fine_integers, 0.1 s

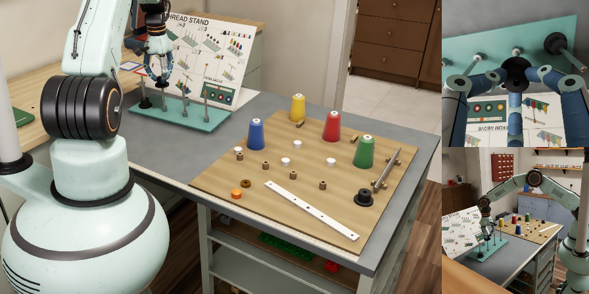R 539 308 143, 1 -1 -100, 56 83 0, 24, tips 0 -19 146, 19 11 146, -16 9 146. Base. Camera -457 -629 707, 69 49 -53, 57 -82 -2
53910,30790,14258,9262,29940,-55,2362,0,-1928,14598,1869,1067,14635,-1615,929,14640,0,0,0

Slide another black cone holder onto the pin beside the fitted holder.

53910,30789,13955,9262,29941,-58,901,0,-766,14136,176,125,13814,37,174,13832,3,-1,0
